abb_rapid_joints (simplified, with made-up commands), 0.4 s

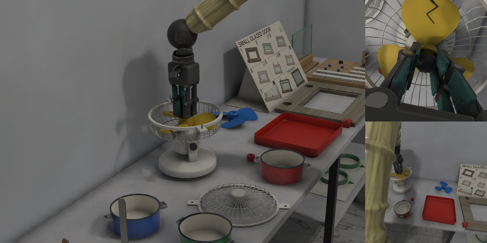R joints 140 10 10 90 -18 -53 124, 818 -232 199, -1 0 -100, 93 -37 -1, 26. Torso joints 580. Camera 294 1286 822, 31 -87 -38, -95 -32 -2
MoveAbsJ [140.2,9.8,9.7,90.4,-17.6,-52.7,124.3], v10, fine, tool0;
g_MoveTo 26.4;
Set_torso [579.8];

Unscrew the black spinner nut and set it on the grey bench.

MoveAbsJ [139.9,1.2,4.6,88.0,-5.7,-52.5,148.0], v150, fine, tool0;
g_MoveTo 16.4;
Set_torso [580.7];
